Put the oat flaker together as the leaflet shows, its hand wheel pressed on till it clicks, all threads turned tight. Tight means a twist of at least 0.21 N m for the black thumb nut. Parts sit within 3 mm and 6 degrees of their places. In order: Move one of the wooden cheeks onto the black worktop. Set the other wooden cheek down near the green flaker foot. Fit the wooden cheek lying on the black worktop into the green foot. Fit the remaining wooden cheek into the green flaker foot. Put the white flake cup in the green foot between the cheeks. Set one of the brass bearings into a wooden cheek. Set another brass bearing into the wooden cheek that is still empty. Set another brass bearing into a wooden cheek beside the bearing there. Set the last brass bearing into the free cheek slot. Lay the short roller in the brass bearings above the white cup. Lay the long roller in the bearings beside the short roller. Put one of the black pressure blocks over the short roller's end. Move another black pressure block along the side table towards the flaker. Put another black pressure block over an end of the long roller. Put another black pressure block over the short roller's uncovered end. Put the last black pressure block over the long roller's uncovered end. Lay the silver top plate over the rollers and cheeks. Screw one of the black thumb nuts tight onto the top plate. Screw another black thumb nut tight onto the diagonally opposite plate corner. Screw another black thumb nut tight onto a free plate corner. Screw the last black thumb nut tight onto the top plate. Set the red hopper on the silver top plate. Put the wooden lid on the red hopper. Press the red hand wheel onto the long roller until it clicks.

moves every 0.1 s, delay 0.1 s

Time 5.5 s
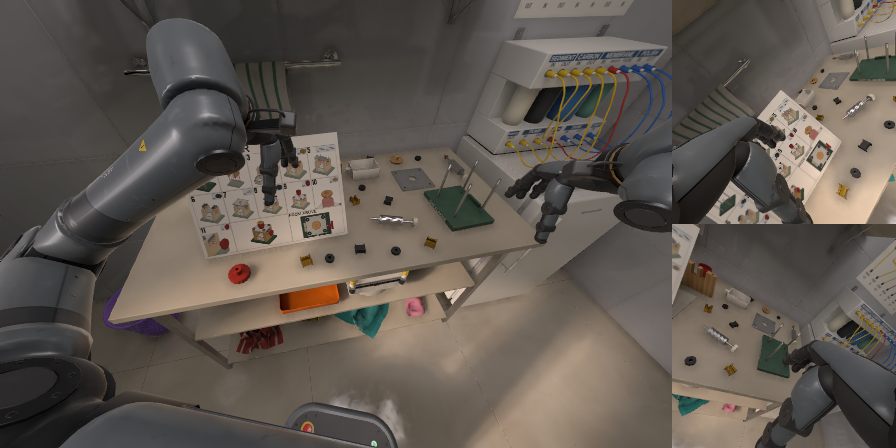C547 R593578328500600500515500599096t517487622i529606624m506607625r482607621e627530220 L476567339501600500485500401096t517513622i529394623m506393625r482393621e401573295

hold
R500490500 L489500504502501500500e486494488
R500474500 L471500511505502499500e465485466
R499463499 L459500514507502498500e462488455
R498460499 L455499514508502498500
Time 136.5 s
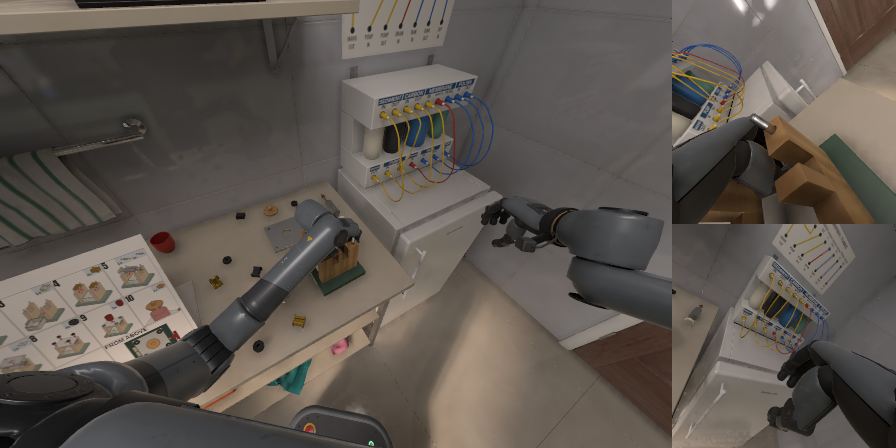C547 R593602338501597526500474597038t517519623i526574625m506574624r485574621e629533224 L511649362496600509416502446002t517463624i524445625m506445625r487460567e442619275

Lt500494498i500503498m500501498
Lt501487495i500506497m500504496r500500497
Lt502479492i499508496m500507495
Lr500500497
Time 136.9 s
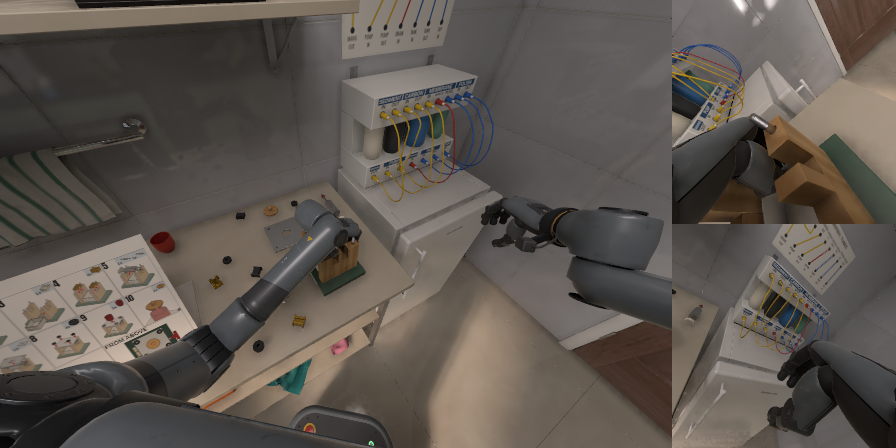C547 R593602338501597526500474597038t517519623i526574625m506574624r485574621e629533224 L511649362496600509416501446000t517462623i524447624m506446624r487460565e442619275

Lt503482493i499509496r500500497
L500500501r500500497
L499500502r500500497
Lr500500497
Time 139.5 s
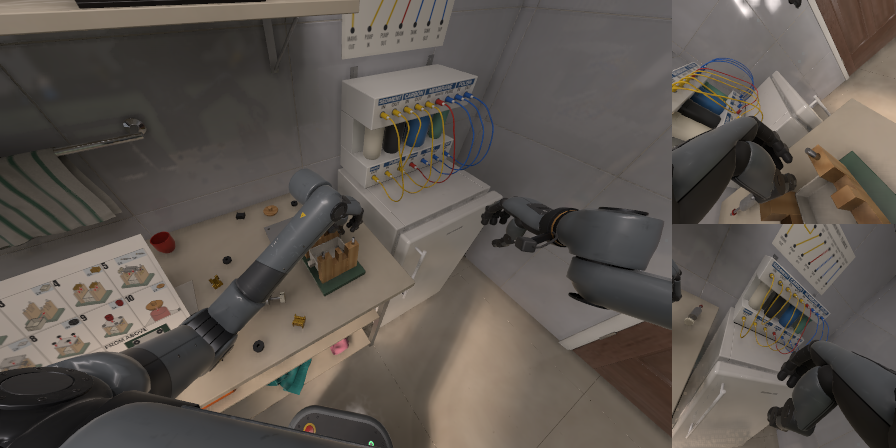C547 R593602338501597526500474597038t517519623i526574625m506574624r485574621e629533224 L511623363496600509416502446014t516469623i525438624m506438624r487460566e443614284

L500496500
hold
hold
hold
hold
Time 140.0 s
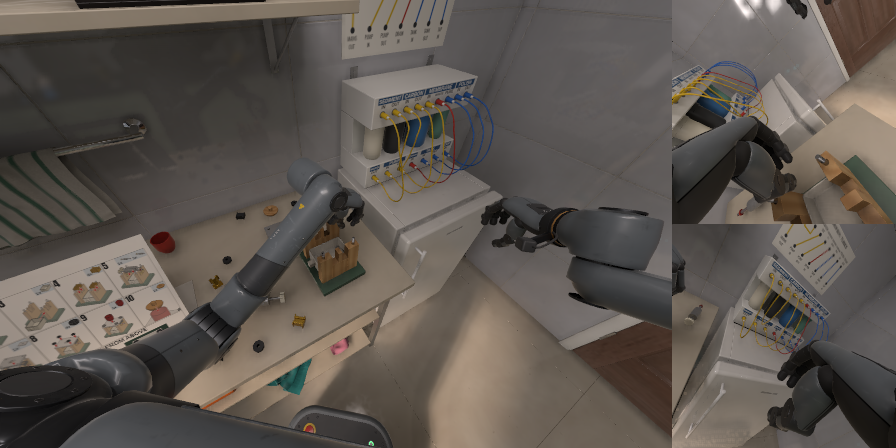C547 R593602338501597526500474597038t517519623i526574625m506574624r485574621e629533224 L511621363496600509416502446014t516469623i525438624m506438624r487460566e444614284

Rt500497501i500505501m500502501r500499499
Rt500487502i501515502m500511502r501487494
Rt500476501i502524501m500522502r502471476
Rt500473498i502523498m500528500r502469458
Rt501481497i502517496m500522498r501482459
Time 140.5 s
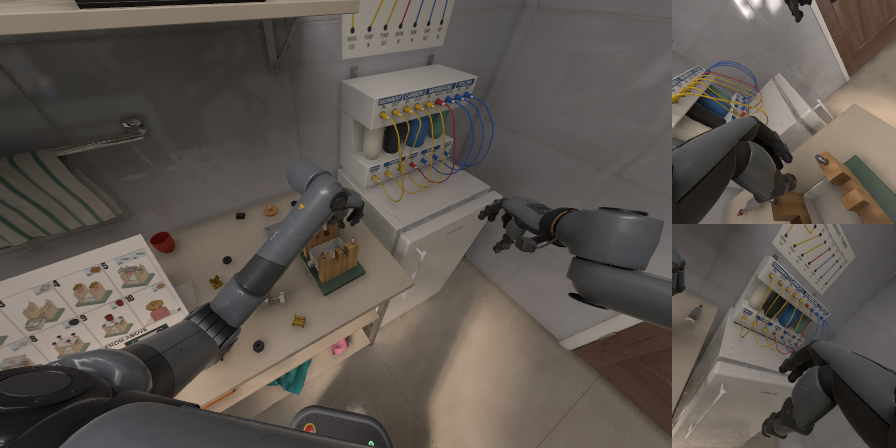C547 R593602338501597526500474597083t516497624i528598626m506595627r487545596e629533224 L511621363496600509416502446014t516469623i525438624m506438624r487460566e444614284

Rr500494474
Rt500496499r500500487
Rr500500494
R498500500t500502501i500498501m500497500 L498499500500499500500
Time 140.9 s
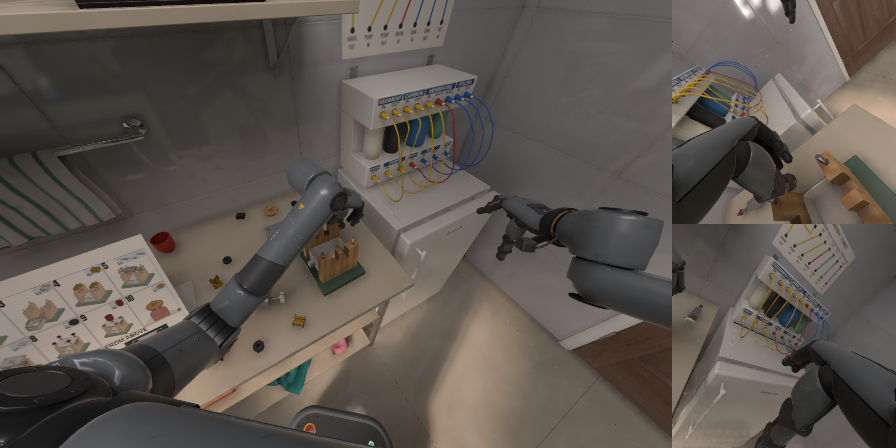C547 R593602338501597526500474597096t517487622i529604624m506607625r487540568e629533224 L511621363496600509416502446014t516469623i525438624m506438624r487460566e444614284

R490503498500497499500t500508502i499492501m500492500 L491494499501497499500
R479507495500493498500t500512502i499489501m500488500r500500499 L481489498502494499500
R466512491500488497500t500510501i499489500m500488500 L469482497504490498500
R456516489499485496500t500512500i499491499m500488500 L460477496504487497500
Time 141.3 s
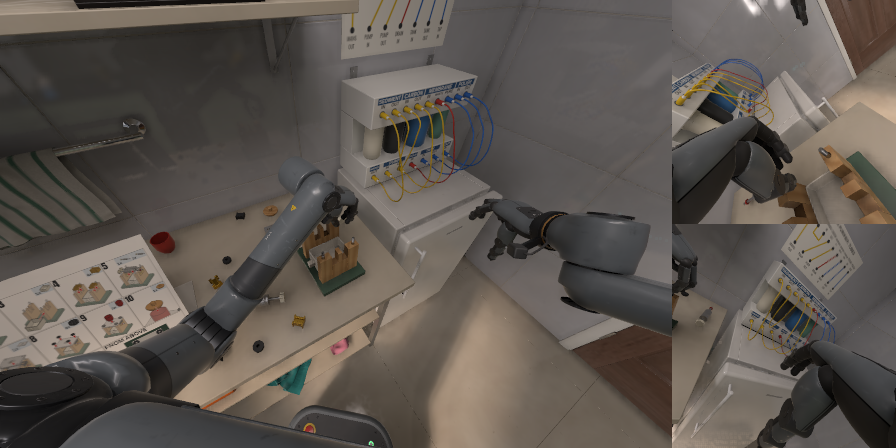C547 R585605336501597526490474596079t517498624i528593625m506595625r487540567e630536226 L503617362497599512421505439014t516469623i525438624m506438624r487460566e441616281

R450517488499484495500t500510499i499491499m500488500 L456474496505486496500
R450517489499484495500t500510500i499491500m500490500 L456475496505486496500
R451517489500483495500t500504500i500495500m500495500e502519523 L456475496504486496500
R452517489500483495500t500504500i500497500m500497500e501520525 L457475496504486497500
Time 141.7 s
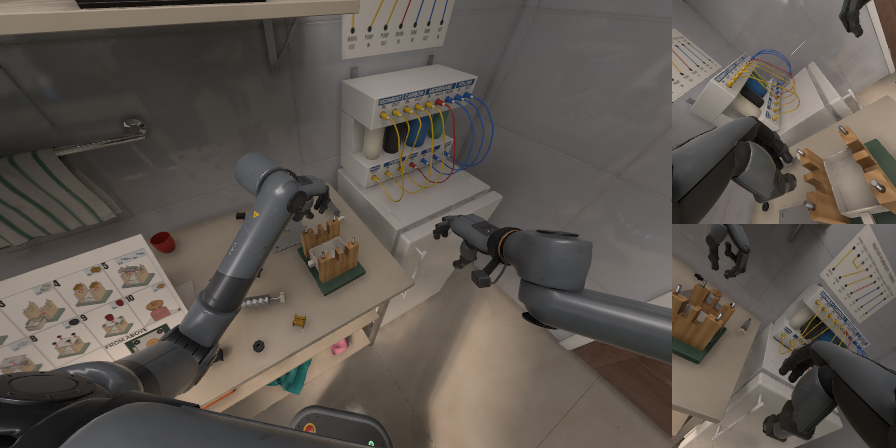C547 R564612331502597525465477591056t517509624i527582625m506582625r487540567e631544235 L484606361500598519436515424014t516469623i525438624m506438624r487460566e434618274

R452517489499484495500t500509499i500496499m500496499r500500499 L457475496504485497500
R451518488499484495500t499500500i500499500m500499500r500500501 L456475497505485497500e493502492
R451517488499484496500t500505500i500497500m500497500r500501500 L456475497505486497500e495502494
R452516489499484496500t500498500i500502500m500501500r500500501 L457475496504486497500
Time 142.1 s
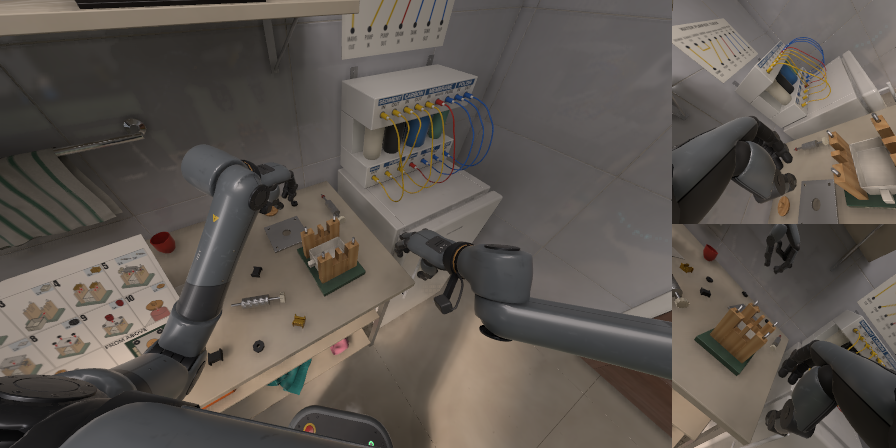C547 R543620326503597525443481580050t517513624i527579624m506580624r487540567e630556248 L465595359501597526455523414014t516469623i525438624m506438624r487460566e431619270

R452516489500484495500m500501500 L457474496504486496500
R452517489500484495500i500502500 L457475496505486497500
R451517488499483495500e479520538 L456475496505486497500
R452517488499483495500e475517538 L456475496505485497500
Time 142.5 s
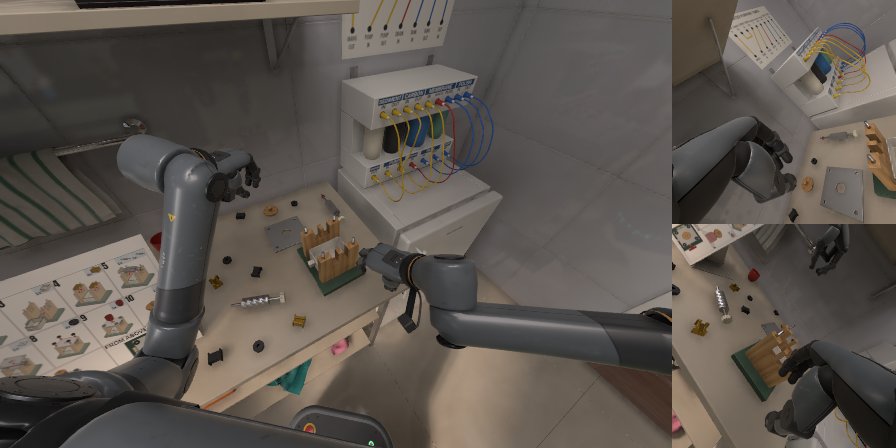C547 R522627321504597525424487563052t517513623i527581624m506581624r487540567e622566263 L446584357500595532475531408014t516469623i525438624m506438624r487460566e428618270

R452517489500484495500e472517537 L457475497505485497500
R452517489499484496500e469514536 L458475497504486497500
R452516489499484496500 L457475496504486496500
R452516489499484496500 L458476496505486497500
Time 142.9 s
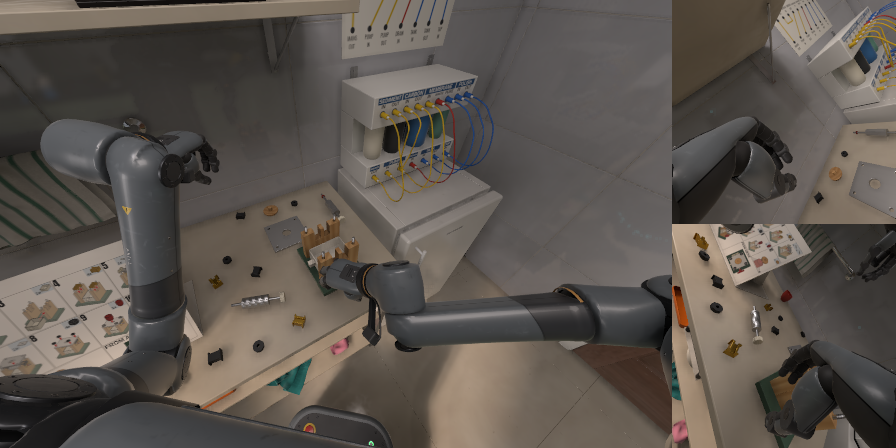C547 R501634316505597526410493543052t517513623i527581624m506581624r487540567e608573279 L428573356498592538497538408014t516469623i525438624m506438624r487460566e425616273

R451517488500484495500 L466480497504488498500
R454516488500484495500 L476486498503492498500
R462513490500487497500 L487492499502496499500
R474509494499491498500e474499514
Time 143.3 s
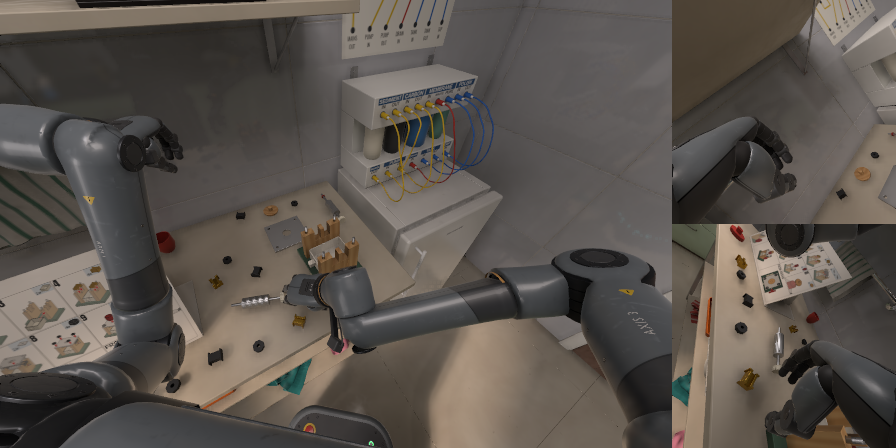C547 R482641311506596527402500522052t517513623i527581624m506581624r487540567e591576290 L416567355496591542510542410014t516469623i525438624m506438624r487460566e423614275

R487504497499495499500e486497508
R496501499e496498503
hold
hold
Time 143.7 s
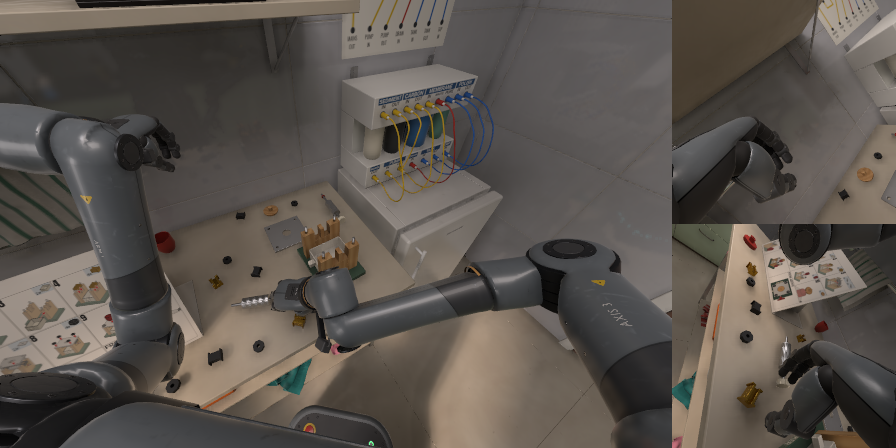C547 R478643310506596526402502518052t517513623i527581624m506581624r487540567e587575293 L416566355495591542510543410014t516469623i525438624m506438624r487460566e423614275

hold
hold
R499516493501498500500t500505500i500495500m500495500
R498532488501497500500
R498536490t500505500i500495500m500495500
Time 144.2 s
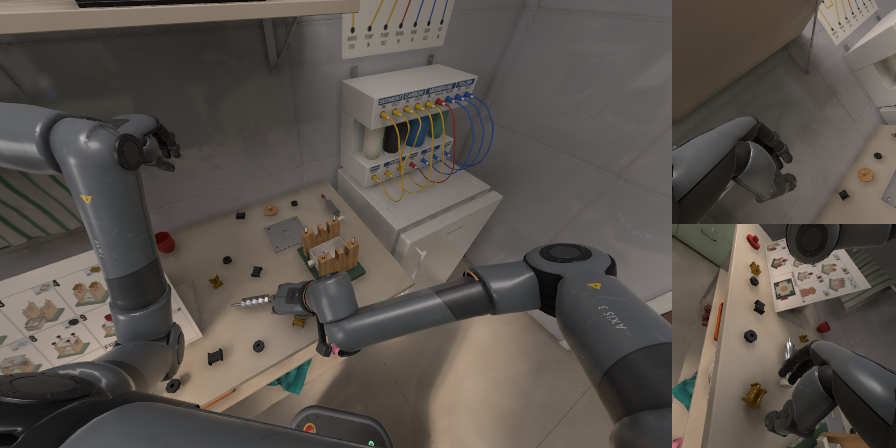C547 R478649308506596527401501515045t517516623i526578624m506577624r487540567e586580291 L416566355495591542510542410014t516469623i525438624m506438624r487460566e423614275

R500531496t500504500i500495500m500495500
R500519499t500504500m500495500
Ri500496500m500495500
Rt500504500i500496500m500495500
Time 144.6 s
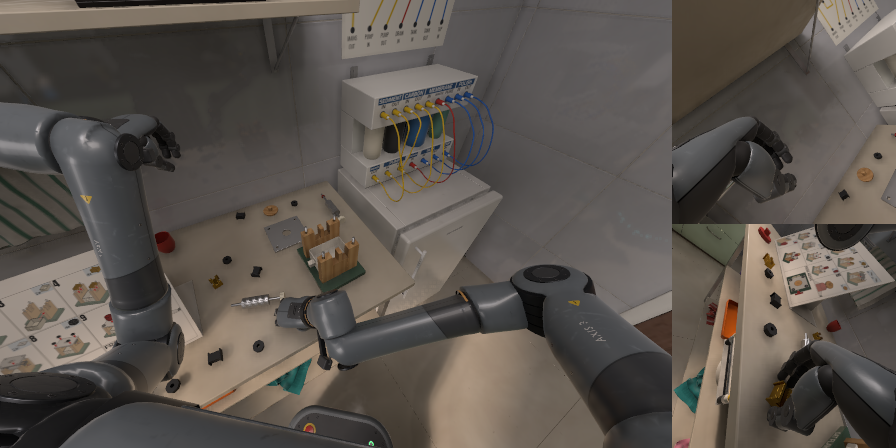C547 R478658307505596527401501515035t517520623i526573624m506571624r487540567e585586288 L416566355495591542510543410014t516469623i525438624m506438624r487460566e423614275

Ri500496500m500495500
R500500500t500504500i500496500m500495500
Rt500504500i500496500m500495500
Rt500504500i500496500m500495500
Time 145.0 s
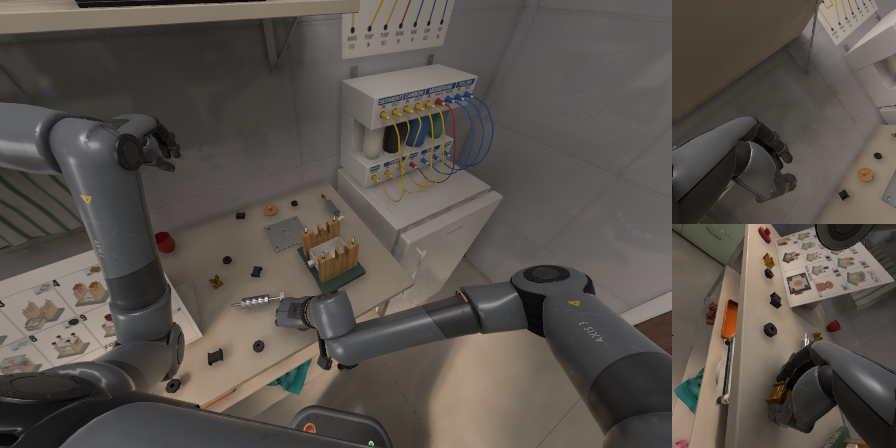C547 R478658307505596527401501515027t517524624i525568624m506566625r487540567e585586288 L416566355495591542510543410014t516469623i525438624m506438624r487460566e423614275

Rt500499500i500498500m500501500
Rt500510498i500496499m500496498r500500498
Rt502521494i499492497m500491496r500500497
Rt503529490i499488496m500487494r500500497
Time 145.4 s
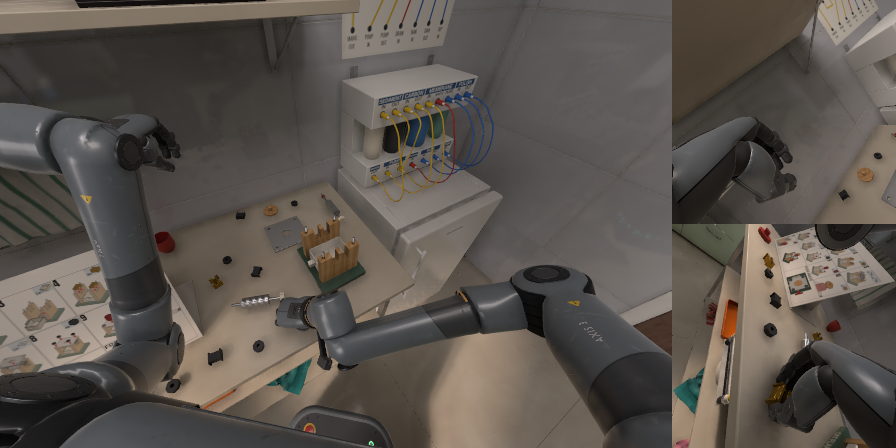C547 R478658307505596527401501515024t517525623i525566624m506565624r487540566e585586288 L416566355495591542510543410014t516469623i525438624m506438624r487460566e423614275

Rt503527491i499487496r500500497
Rt503527491i499486496m500486495r500500497
Rt503526491r500500497
R500498500r500500497
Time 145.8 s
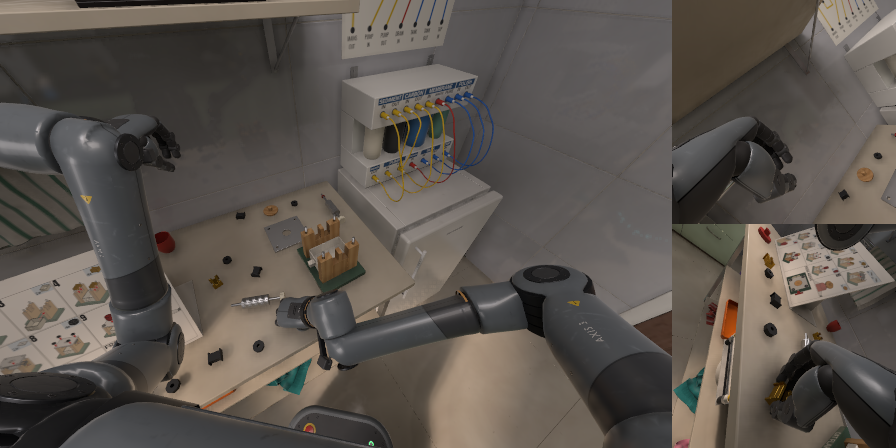C547 R478658307505596527401501515022t517526623i525566624m506564624r487540562e585586288 L416566355495591542510543410014t516469623i525438624m506438624r487460566e423614275

R500489500r500500497
R500476500e503484507
R500462500r500501498e504474511
R500452500e505468512
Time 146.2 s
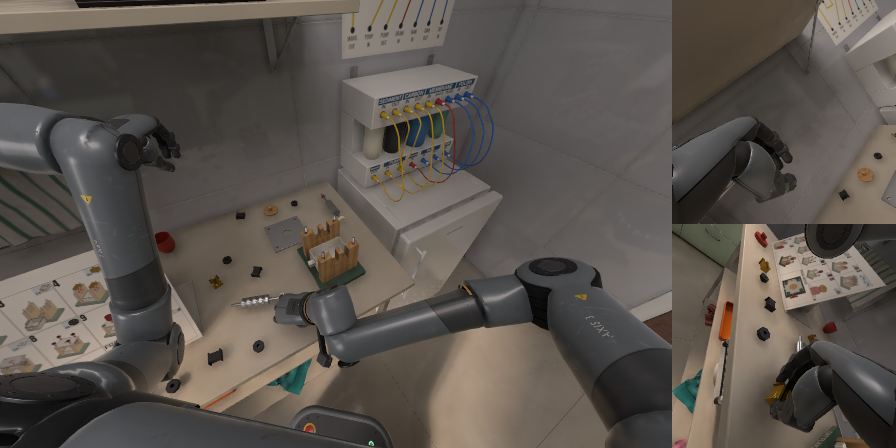C547 R478648307505596527401501515022t517527623i525566624m506564624r487541559e586580291 L416566355495591542510543410014t516469623i525438624m506438624r487460566e423614275

R500447502e505466511
R501447505501502500500m500487494r500501498e506468508
R504451513502506501500e505472505
R506456522504509501500e506476503
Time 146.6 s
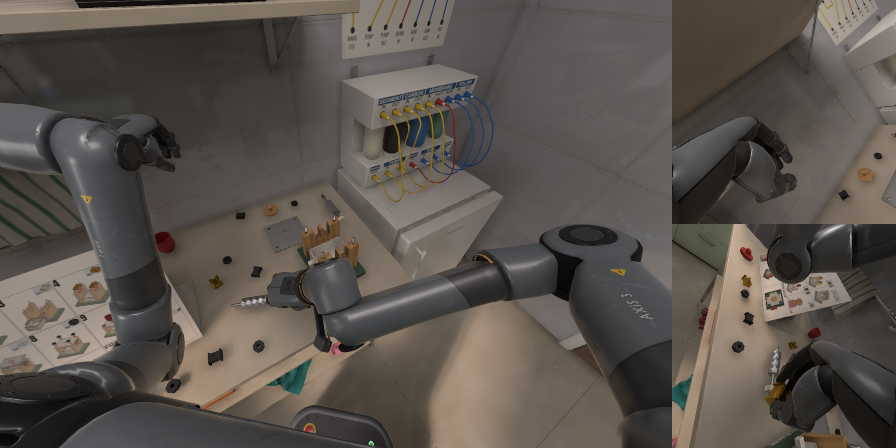C547 R479626309506596529402500519022t517527623i525566624m506564624r487542557e589566294 L416566355495590542510543410014t516469623i525438624m506438624r487460566e423614275

R509467532505513501500e505485501
R511479539506516501500e503494500
R511490542507517502500e502502499
R511496542507517502500e498505500
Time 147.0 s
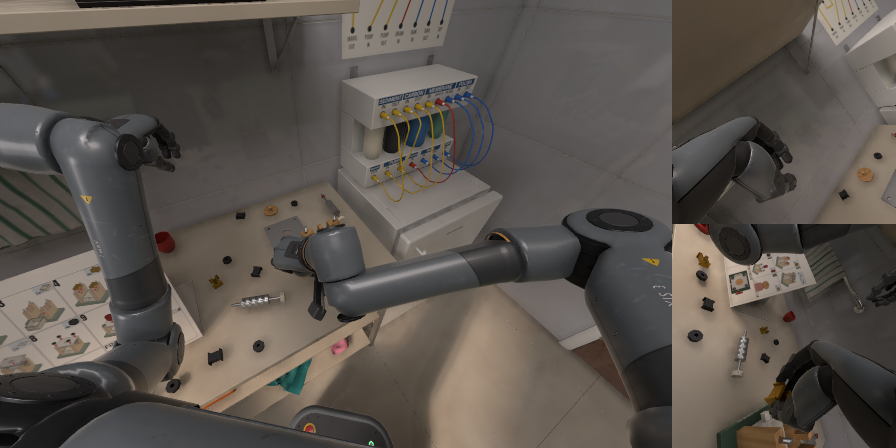C547 R483616325510593535408495540022t517527623i525566624m506564624r487542556e590563294 L416566355495591542510543410014t516469623i525438624m506438624r487460566e423614275

R512499542507517502500
R511500542507517502500
R511500542508517502500
R511500542508517502500e489507503
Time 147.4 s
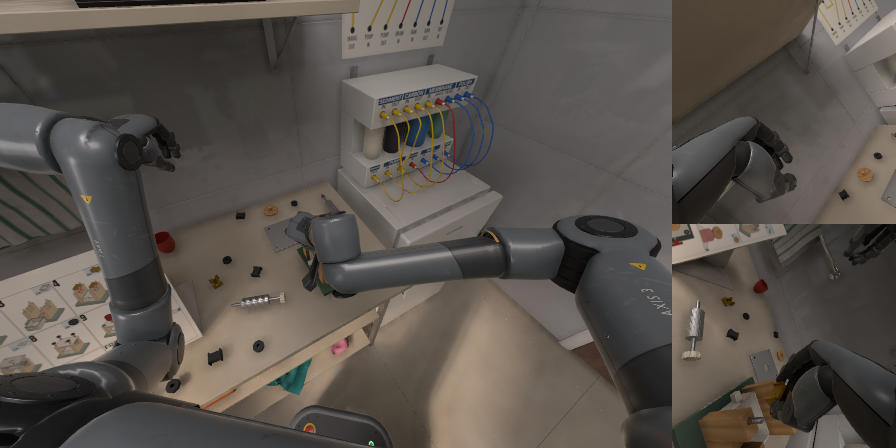C547 R488615344517590540422488561022t517527623i525566624m506564624r487542556e588567295 L416566355495591542510543410014t516469623i525438624m506438624r487460566e423614275

R511500541507517502500
R512501541507517502500
R511505537507516501500
R508508532506513501500
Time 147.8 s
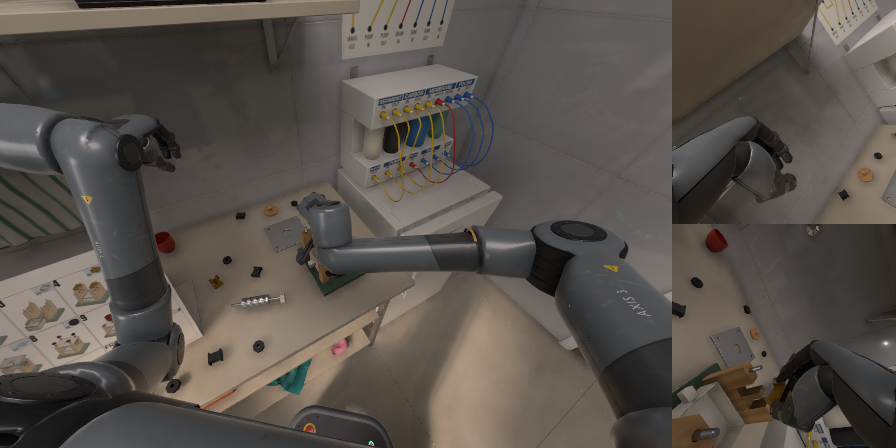C547 R493616362526586544440479577022t517527623i525566624m506564624r487542556e582570296 L416566355495591542510543410014t516469623i525438624m506438624r487460566e423614275

R505511519504508501500e489506502
R502511506
R500507500
hold
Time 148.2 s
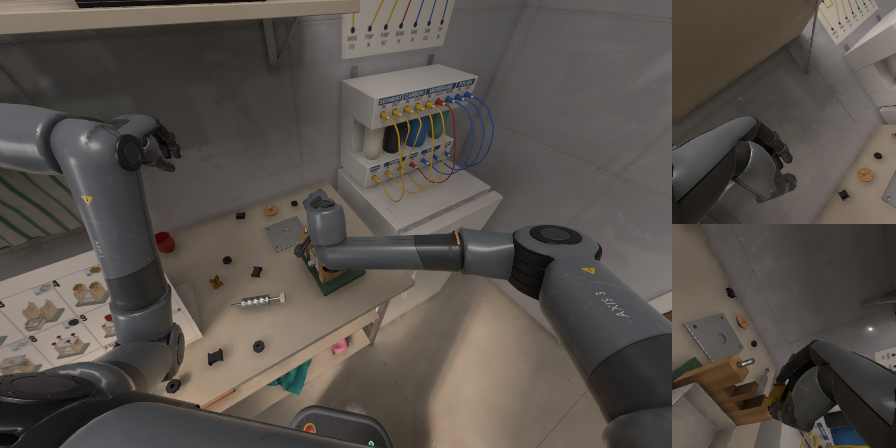C547 R494621367528585545446476580022t517527623i525566624m506564624r487542556e579572296 L416566355495591542510542410014t516469623i525438624m506438624r487460566e423614275

R500500499
hold
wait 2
R500506499499497498500
R499512499498494496500
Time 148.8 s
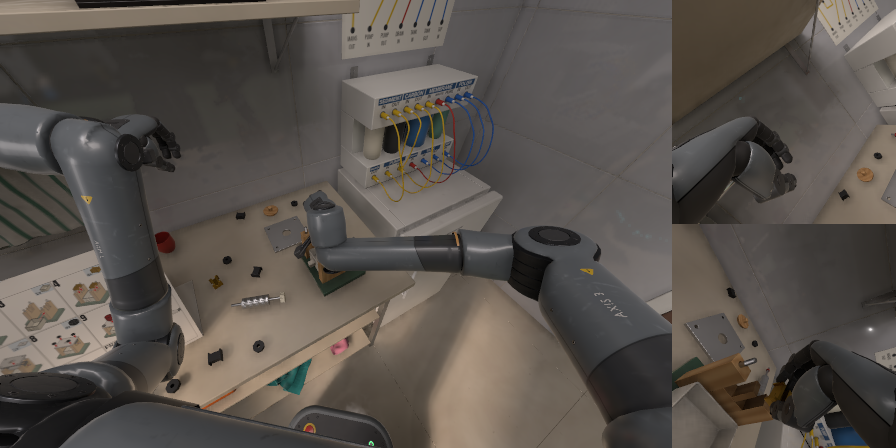C547 R494621367528585545445476580022t517527623i525566624m506564624r487542556e579573296 L416566355495591542510543410014t516469623i525438624m506438624r487460566e423614275

R499512499499495497500
R499509499
R498505498
R496501497499500501500
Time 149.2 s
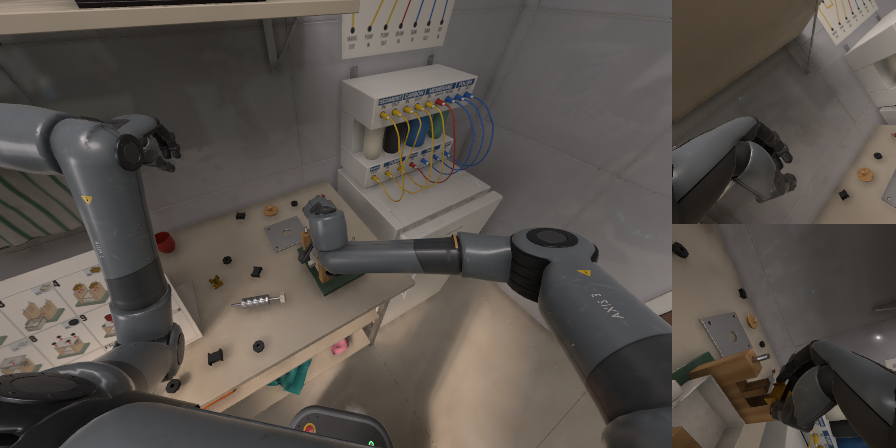C547 R494626366528585545440479577022t517527623i525566624m506564624r487542556e579574296 L416566355495591542510542410014t516469623i525438624m506438624r487460566e423614275

R497499498497498505500
R500499500495497509500
R502500501493496511500
R502500502493496511500
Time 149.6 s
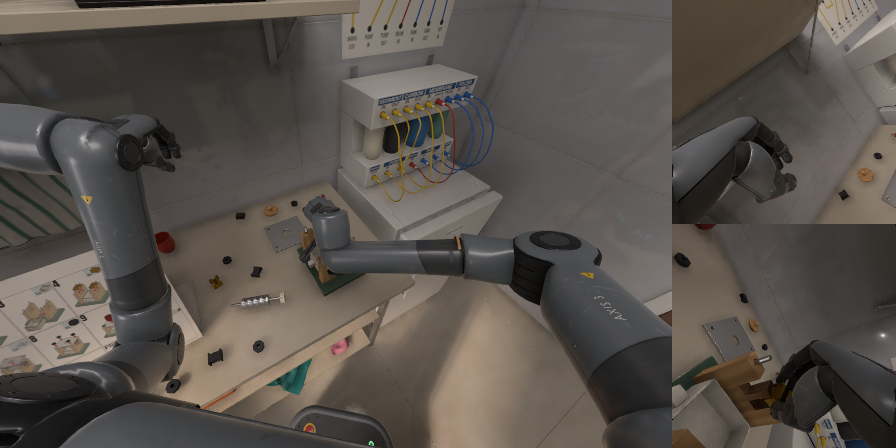C547 R493626366520589541440478577022t516526623i525566624m506564624r487542556e583574294 L416566355495591542510543410014t516469623i525438624m506438624r487460566e423614275

R500500504495498508500
R498499507497499503500
R497500507494500497500
R497500506489500493500
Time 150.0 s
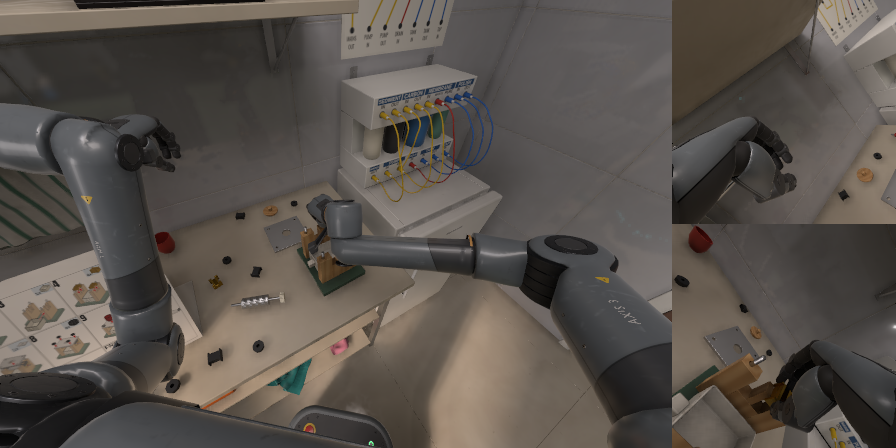C547 R493626368511593535439479577022t517526623i525566624m506563624r487542556e583573295 L416566355495590542510543410014t516469623i525438624m506438624r487460566e422614275

R497501506486500491500e478476514
R497501506486500491500
R499502503491500494500
R500503500t504527491m500488495r500501500
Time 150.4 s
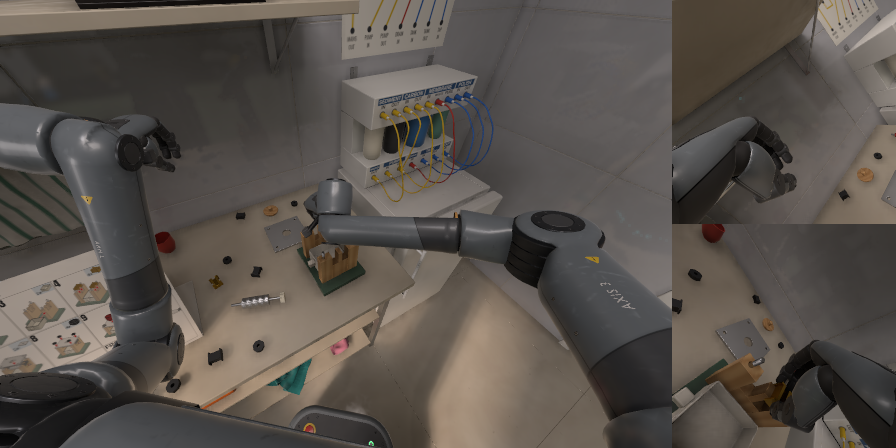C547 R492627369523596516438501578022t517526623i525565624m506563624r487542556e575565299 L416566355495590542510543410014t516469623i525438624m506438624r487460566e423614275

hold
hold
hold
hold
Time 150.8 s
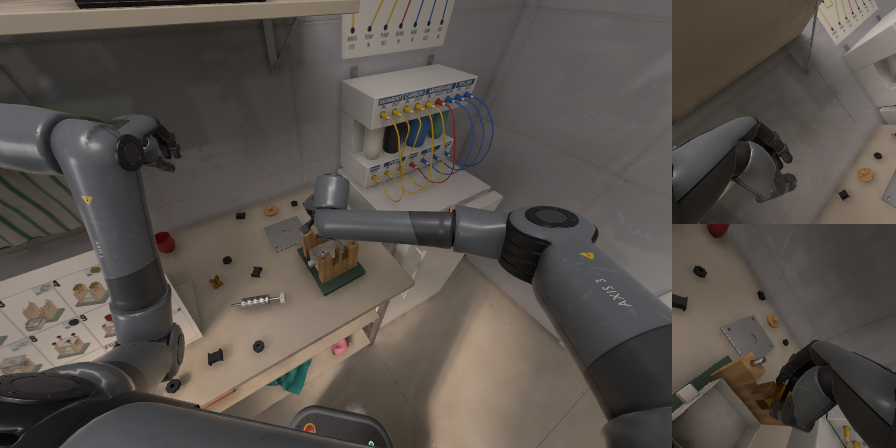C547 R492628369524596515438503578022t517526623i525566624m506563624r486543556e575566299 L416566355495591542510543410014t516469623i525438624m506438624r487460566e423614275

R500507499
R501514499
R501518499501500499500
R500516500
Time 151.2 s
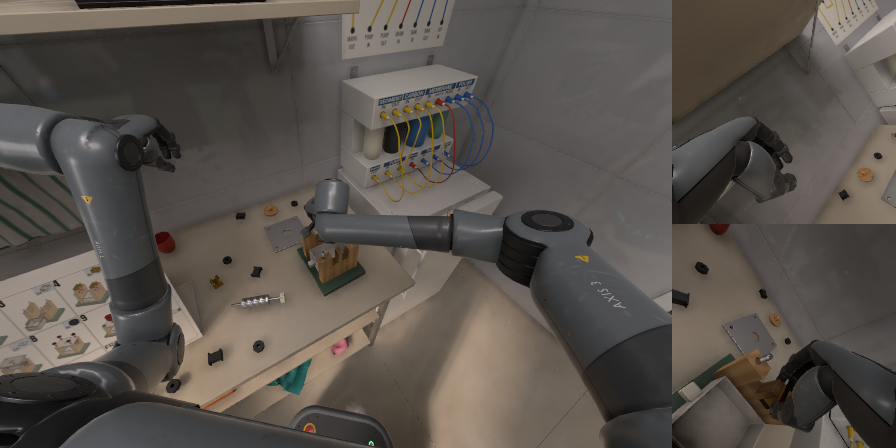C547 R493633369524596516438503578022t517526623i525566624m506563624r486543556e574568299 L416566355495591542510543410014t516469623i525438624m506438624r487460566e423614275

R500510500
hold
hold
Rt503521494i499490497m500491496
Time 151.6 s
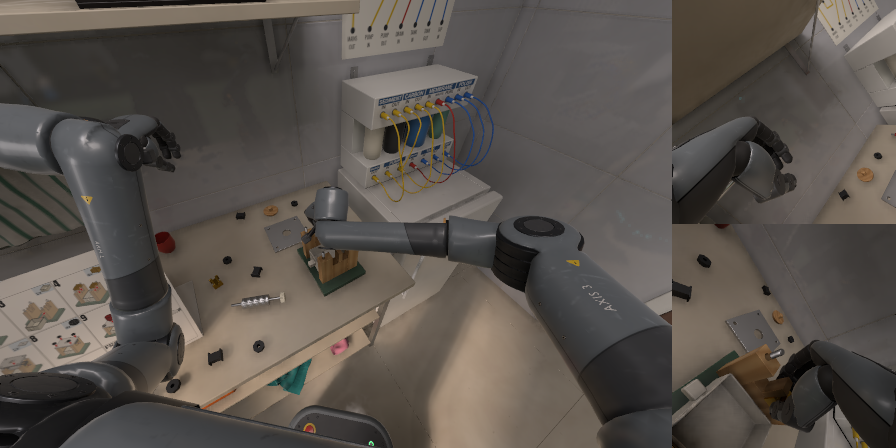C547 R493635369525596516438503578022t517526623i525566624m506563624r486543556e573570299 L416566355495590542510543410014t516469623i525438624m506438624r487460566e423614275

Rt501507499i500497499m500497499
Rt500499500i500501500m500501500
Rt500499500i500501500m500501500
Rt500499500i500502500m500502500
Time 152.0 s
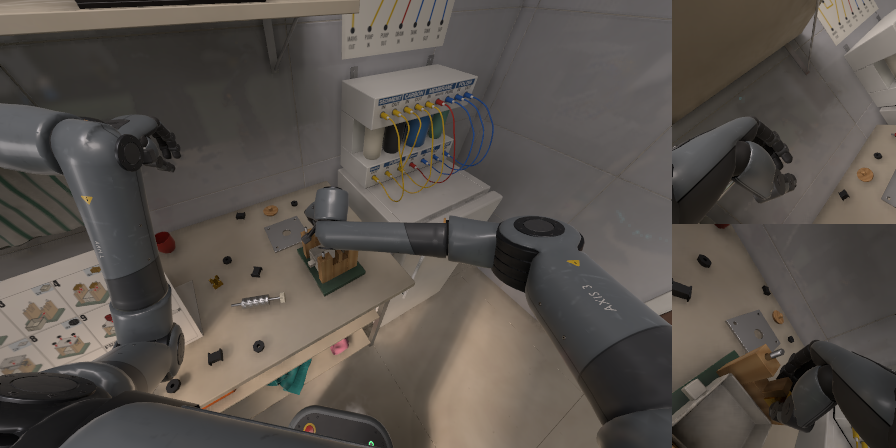C547 R493635369525596516438503578026t517524623i525567624m506565625r486543556e574570299 L416566355495591542510543410014t516469623i525438624m506438624r487460566e423614275

Rt500498500i500502500m500502500
Rt500495500i501506500m500507500r500499502
Rt500493500i501508500m500509500r500499505
Rt500495500i500505500r500499505
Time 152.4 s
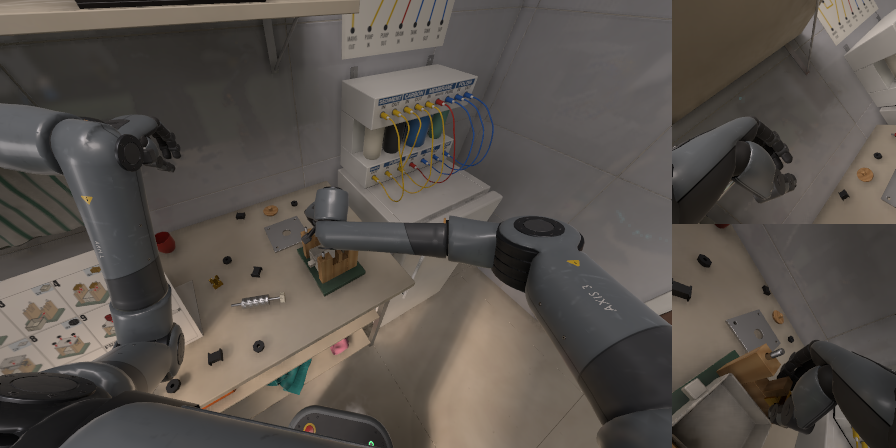C547 R493635369525596516438503578036t517520623i526573624m506572625r487542558e573570299 L416566355495591542510543410014t516469623i525438624m506438624r487460566e423614275

Rt500498500r500499505
R500497500r500499505
R500480500r500499504
R502462502r500499503e506479504
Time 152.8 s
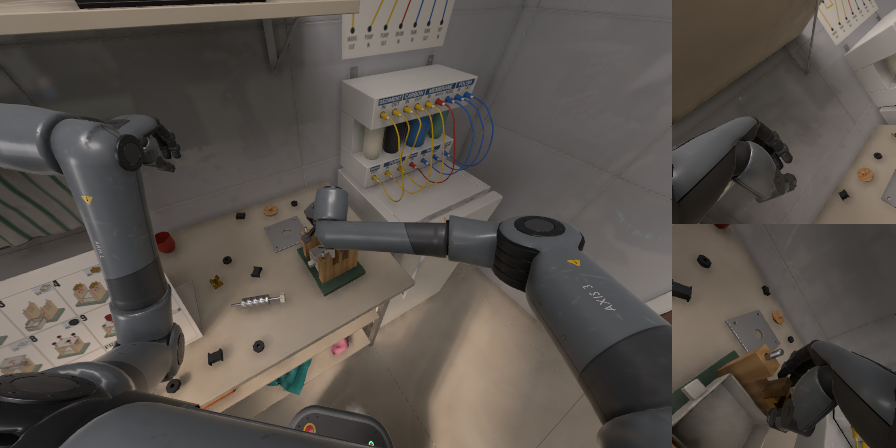C547 R493632369525596516438503578041t517517623i526575624m506575625r487541565e574568299 L416567355495591542510542410014t516469623i525438624m506438624r487460566e423614275

R510455508e511472503
R517461512r500500501
R513477509
R505492504
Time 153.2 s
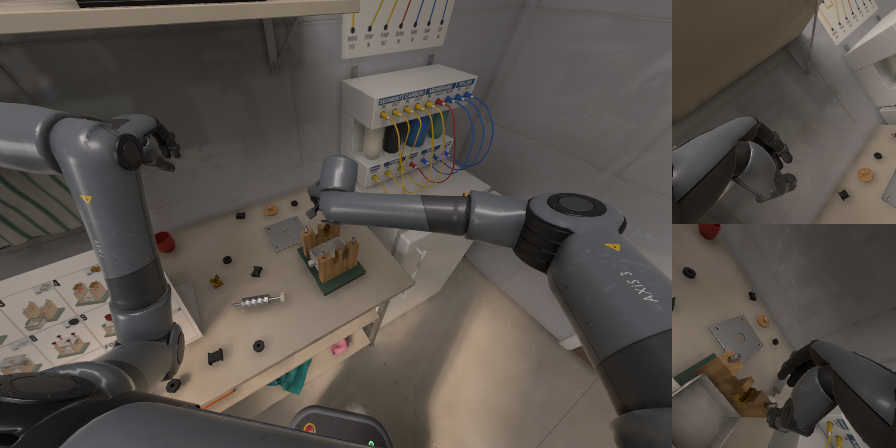C547 R497617373524596516438502578041t517518623i526575624m506576625r487540566e578559300 L416566355495590542510543410014t516469623i525438624m506438624r487460566e423614276

R500499501
hold
hold
hold
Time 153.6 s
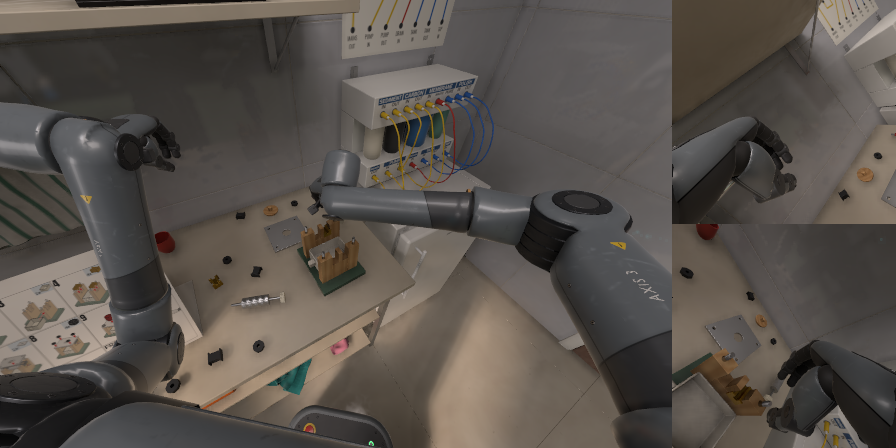C547 R497616373525596516438503578041t517518623i526575624m506576625r487540567e578559300 L416566355495591542510543410014t516469623i525438624m506438624r487460566e423614275

R501488500 L500517500497500500500
R500476500 L500534501495500500500
R499471499 L499541501494500499500
R499472499 L499538500494500499500
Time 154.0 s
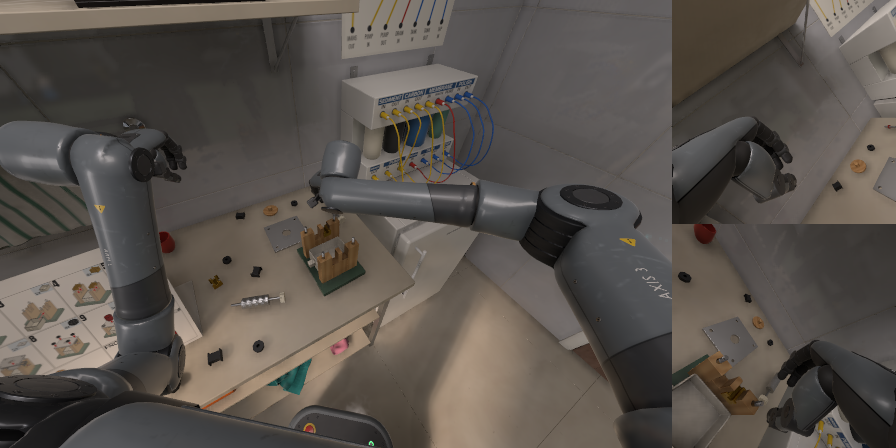C547 R497608373524596516438502578041t517518623i526575624m506576625r487540567e579555300 L416578355496593537510537408014t516469623i525438624m506438624r487460566e425618268

R500483500 L500524500
hold
R501500500 L501501500
hold
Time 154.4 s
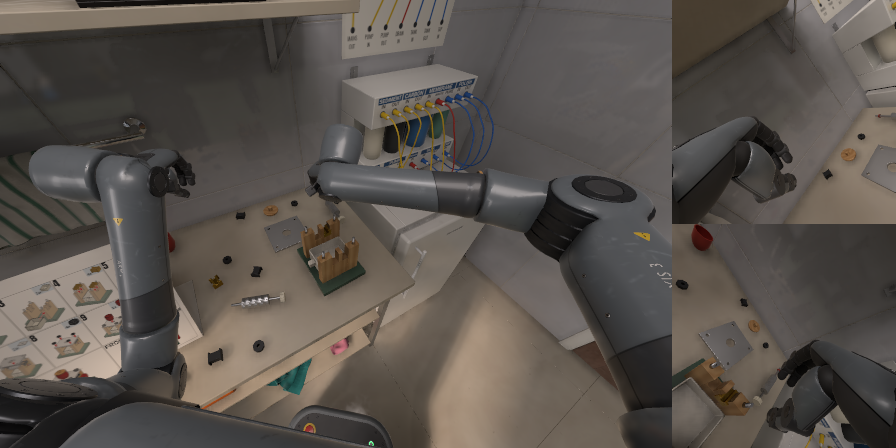C547 R497604373525596516438503578041t517518623i526575624m506576625r487540567e579553300 L416584355496594534511534407014t516469623i525438624m506438624r487460566e426619265

R500499500 L500499499
R500495500e499493500 L500495499e501495501
R500488500e500486500 L500488500e501488500
R500481500e500480500 L500480500e500481501
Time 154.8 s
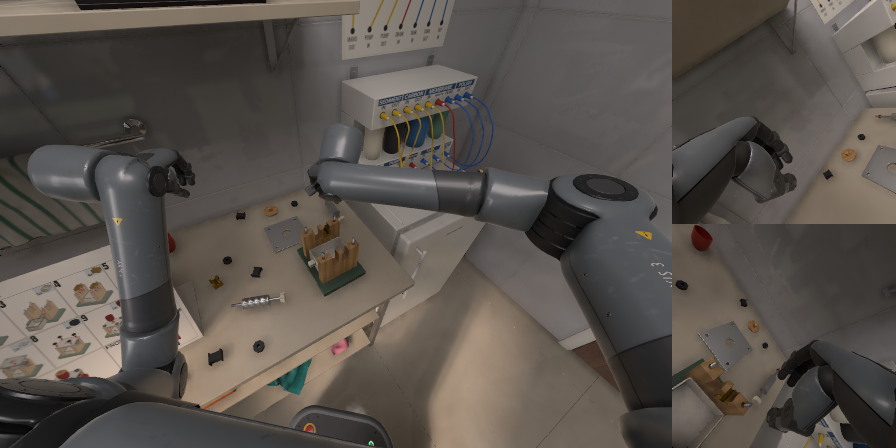C547 R497604373525596516438503578041t517518623i526575624m506576625r487540567e579553300 L416584355496594534511534407014t516469623i525438624m506438624r487460566e426619265

R500475499e500478500 L500475500e499477504
R500474499e500477500 L500474500e499477504
R500477500e500478500 L500477500e499478502
R501480500e500480500 L500479500e499479500
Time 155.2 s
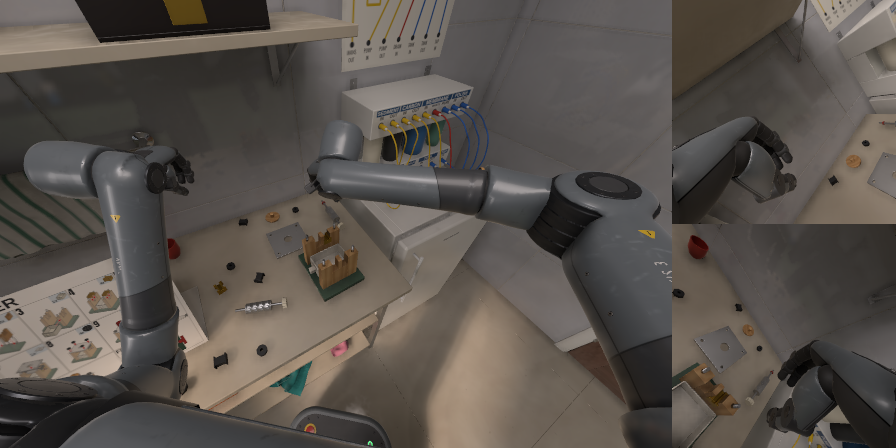C547 R497602373525596516438503578041t517518623i526575624m506576625r487540567e579552300 L416582355496594534511534407014t516469623i525438624m506438624r487460566e425619266

R501480500e500480500 L500480500e500479500
R500480500e500480500 L500480499e500480499
R500483500e499481500 L500483499e501481497
R500490499e499486500 L500490500e502486494
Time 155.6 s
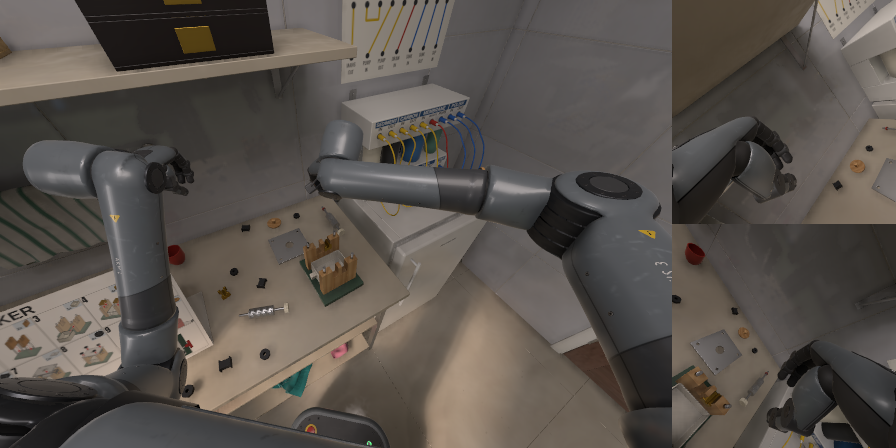C547 R497603373525596516438503578041t517518623i526575624m506576625r487540567e579552300 L416583355496594534511534407014t516469623i525438624m506438624r487460566e425619266

hold
hold
hold
R500499501
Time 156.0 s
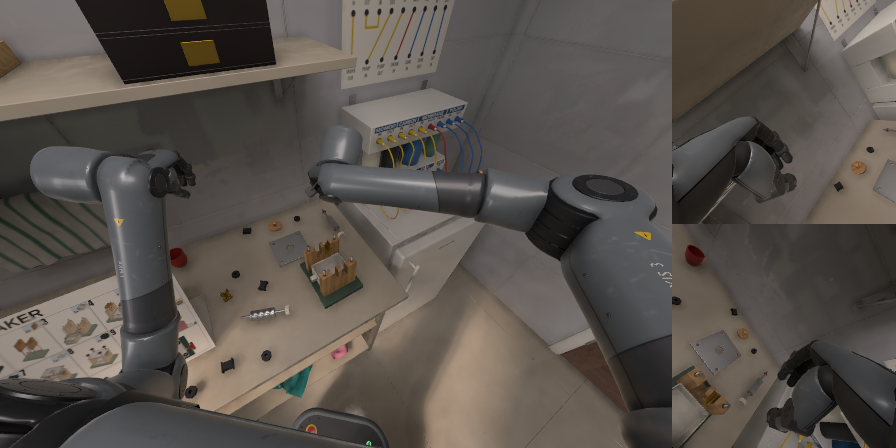C547 R497604373525596516438503578041t517518623i526575624m506576625r487540567e579553300 L416584355496594534511534407014t516469623i525438624m506438624r487460566e426620265

L500499499
B500500501
B500500504
B500500510
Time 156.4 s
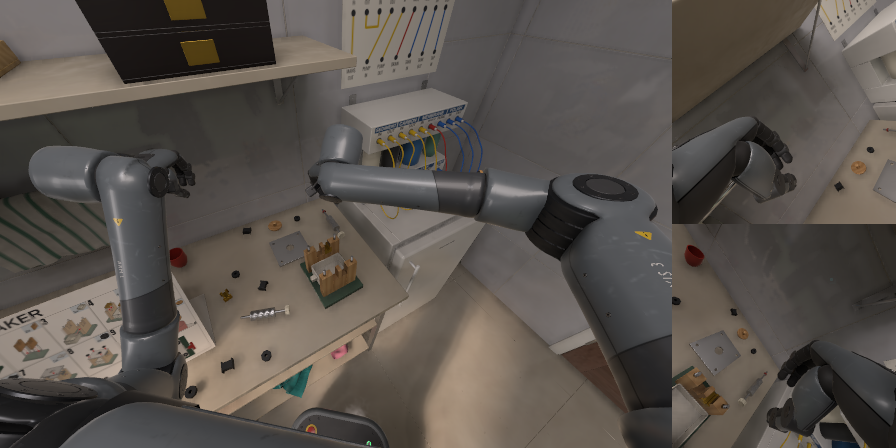C547 R497604373525596516438503578041t517518623i526575624m506576625r487540567e579553300 L416584355496594534511534407014t516469623i525438624m506438624r487460566e426620265

B500500516
B500500521
B500500525
R499500499 B500500529
